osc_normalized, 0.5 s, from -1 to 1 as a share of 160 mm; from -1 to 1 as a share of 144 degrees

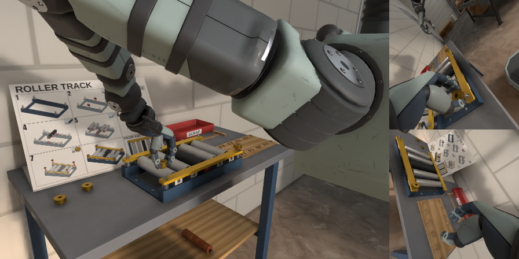R 401 -337 191, 0 1 -100, 91 42 0, 31, tips 13 18 104, 20 61 105, 6 61 105, -8 34 55. L 417 150 108, -1 0 -100, -17 99 0, 19, tips 13 -24 104, 20 -54 105, 5 -56 105, -8 -36 47. Base. Camera -49 521 375, 67 -69 -29, -71 -70 2

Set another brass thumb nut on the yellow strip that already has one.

[0.000, 0.002, 0.001, 0.000, 0.000, 0.000, 0.22, 0.000, 0.000, 0.000, 0.000, 0.000, 0.000, 0.000, 0.000, 0.000, 0.000, 0.000, 0.000, -0.008, -0.045, -0.070, 0.000, 0.000, 0.000, 0.90, -0.002, 0.017, 0.007, 0.005, -0.004, 0.002, 0.002, 0.001, 0.003, 0.000, 0.000, 0.000, 0.000, 0.000, 0.000]
